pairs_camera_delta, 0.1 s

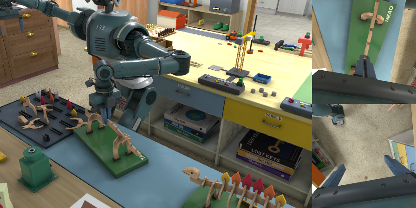R -813 -407 1650, -2 87 49, -73 32 -60, 110. L -192 63 1140, -3 88 48, 79 -28 55, 5. Base. Camera 745, 3 -87 -49

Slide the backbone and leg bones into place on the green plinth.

R: position x=+0 y=+1 z=-2 rotation rx=+0.1 ry=+0.0 rz=+0.0 | L: position x=-1 y=+1 z=+2 rotation rx=+0.0 ry=+0.7 rz=-0.2 grip=-4 | base forward=+0 left=+0 turn_left=+0.0
